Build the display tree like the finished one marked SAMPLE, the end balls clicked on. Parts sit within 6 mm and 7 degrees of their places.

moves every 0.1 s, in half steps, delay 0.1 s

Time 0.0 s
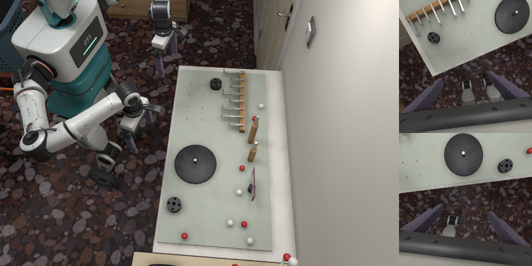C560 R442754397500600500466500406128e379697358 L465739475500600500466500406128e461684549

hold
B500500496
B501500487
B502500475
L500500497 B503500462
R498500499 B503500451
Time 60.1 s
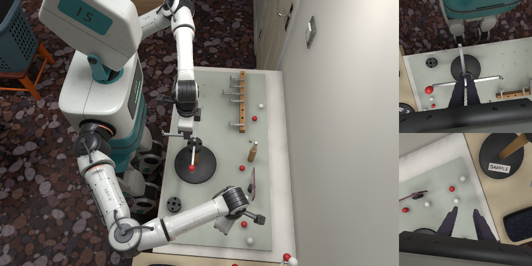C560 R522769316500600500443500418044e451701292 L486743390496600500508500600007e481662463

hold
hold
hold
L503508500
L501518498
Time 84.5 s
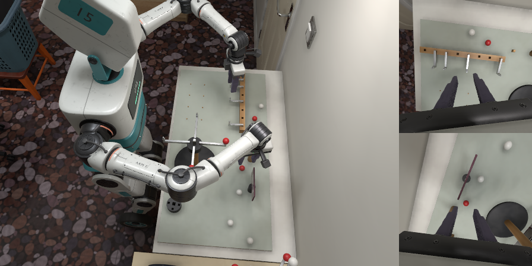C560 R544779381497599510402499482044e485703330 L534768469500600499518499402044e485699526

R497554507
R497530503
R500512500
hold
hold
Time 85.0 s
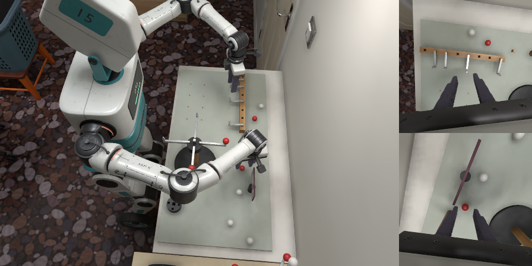C560 R543790382498599510402499482044e486709330 L534768468500600499518499402044e485699525

hold
R500516503
R501532506
R499540504
R499536504
R500526503
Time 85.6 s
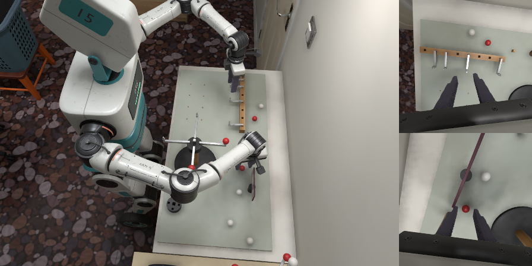C560 R543795383497599510402499482044e486712331 L534768469500600499518499402044e485699525

R499516502
R500508500
hold
hold
hold
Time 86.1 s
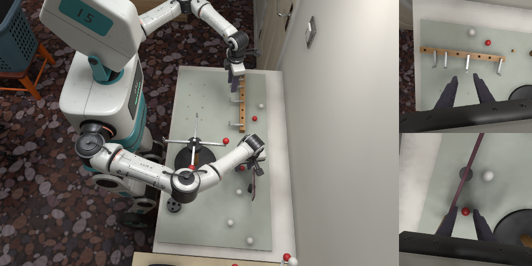C560 R543799383498599510402499482044e487714332 L534768468500600499518499402044e485699525

R500498500501500498460
R500498500501500498460
R500500500500500500460
R500500500500500500464
hold
R500500500
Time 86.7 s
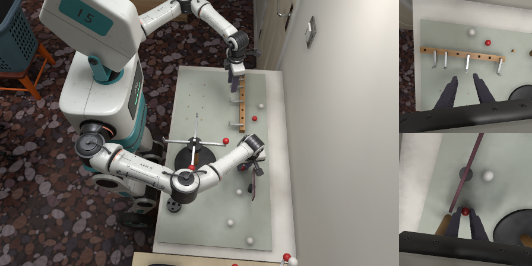C560 R543799383498599511402500482023e486714332 L534768469500600499518499402044e485699525

R500490500500498500500
R500472500500496500500
R500442500500486500500
R498410496499472502500
R498390490499456502500
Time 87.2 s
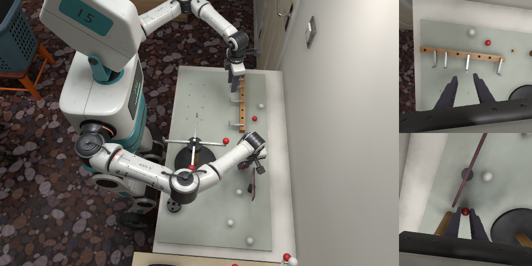C560 R543793383498599511403501477023e486711331 L534768468500600499518499402044e485699525

R497386487500444500500
R494390485500438500500
R491396482499434502500
R488400483499430502500
R484404485499430502500
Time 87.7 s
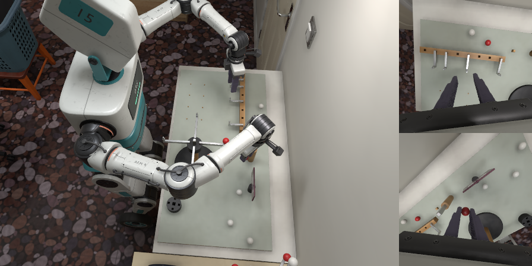C560 R542762379493599508428500431023e485698331 L534768468500600499518499402044e485699525

R473408489500430500500e493450505
R461412497500430500500
R446418516500440500500
R428428542499460502500e482450501
R413444563499480502500e482450503
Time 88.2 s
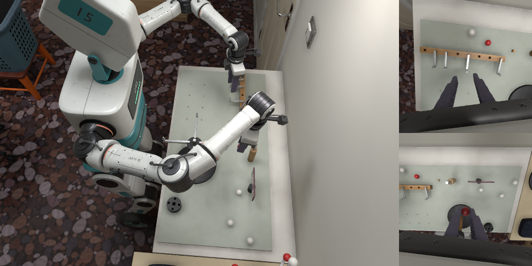C560 R533737379490600502484501401023e482686331 L534768468500600500518500402044e485699525

R408464582e488462511
R409482594
R411492600
R418502601
R426508595
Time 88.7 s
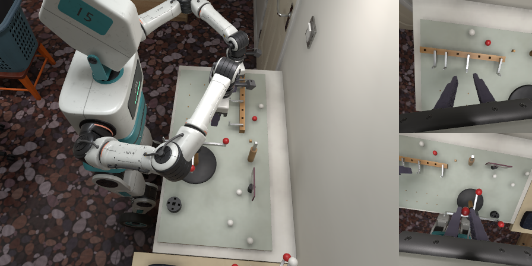C560 R509728401490600500493500400023e480675336 L534768468500600500518500402044e485699525

R443518577
R465528549e506498528
R483528525
R494518508
R499510502
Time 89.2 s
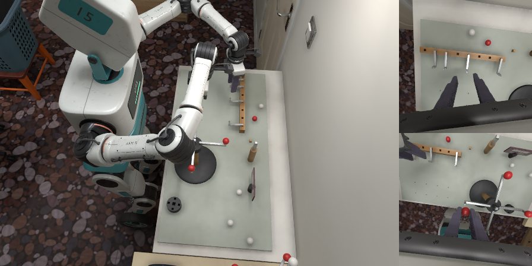C560 R495733418490599501493500400023e482674346 L534768468500600499518499402044e485699525

hold
hold
hold
R503520500
R503540500
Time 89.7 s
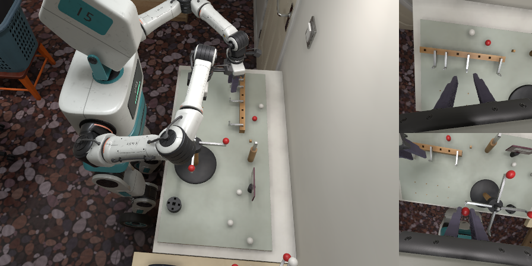C560 R495734419490599501492500400023e482674346 L534768469500600499518499402044e485699525

R502540501
R500530500
R500522500
R501516498
R501512498
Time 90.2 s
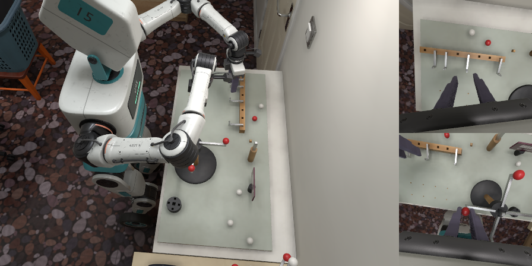C560 R496743419490599501493500400023e484679345 L534768469500600499518499402044e485699526

R500510500
R500506500
hold
hold
R499520507487500500500
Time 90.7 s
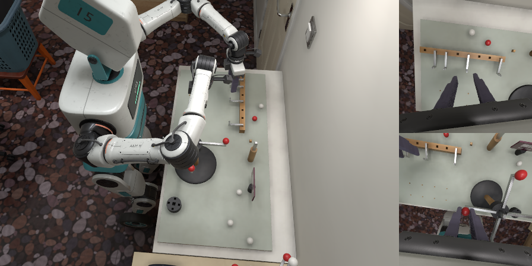C560 R496745418490599501492500400023e485680345 L534768469500600499518499402044e485699526

R500538513473500501500
R501542511470500502500
R500540503476500501500
R501532496486500501500
R501524493
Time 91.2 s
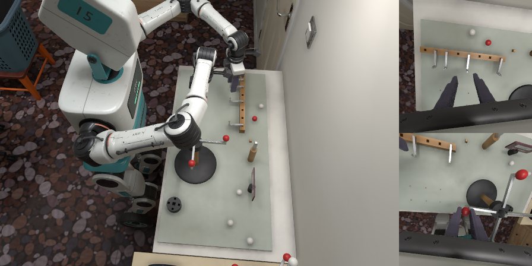C560 R496750422488598482492481402023e487680360 L534768469500600499518499402044e485699526

R500508487508500499500
R499492482523498498500
R498480480527500499500e490494420
R498474483524500499500
R499478492516500500500
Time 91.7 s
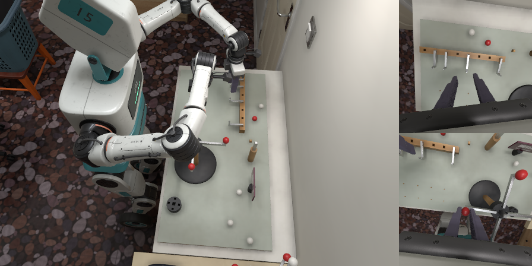C560 R496746419490599497492496400023e485679350 L534768468500600499518499402044e485699526

R500484497
R500490500
hold
hold
hold
R499506502
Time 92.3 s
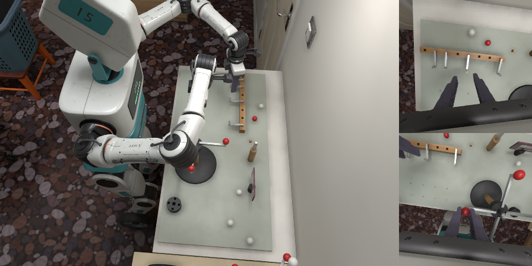C560 R496743418490599501492500400023e484679345 L534768468500600499518499402044e485699526

R499512502
R500514500
R500510500
hold
hold
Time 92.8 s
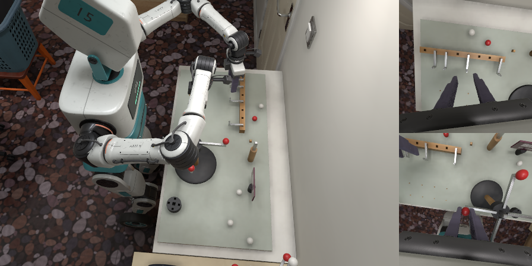C560 R495746418490599501492500400023e485680345 L534768469500600499518499402044e485699525

R501502498
hold
R501502498500500500514
hold
hold
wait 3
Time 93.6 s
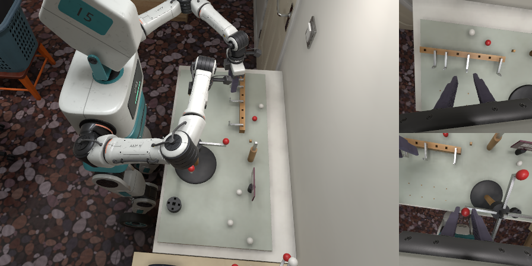C560 R496746418490599501492500400037e485680345 L534768469500600499518499402044e485699525

R500496503 L501500498
R502480501 L512506489501500498500
R505462497 L527514473502500494500
R511442483500502500500 L549526452502500488500
R516432464500508500500 L570536436503500484500
